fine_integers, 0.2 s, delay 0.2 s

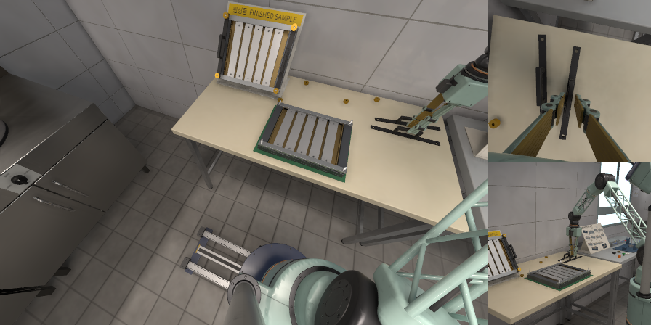R 828 -264 64, -1 0 -100, -100 -5 1, 28. Base. Camera 42 236 634, 47 20 -86, 39 -92 0
82833,-26394,6396,22658,-21659,-68,2756,0,0,0

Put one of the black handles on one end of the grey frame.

82860,-26359,4899,22674,-21679,-25,2756,1,-11,0
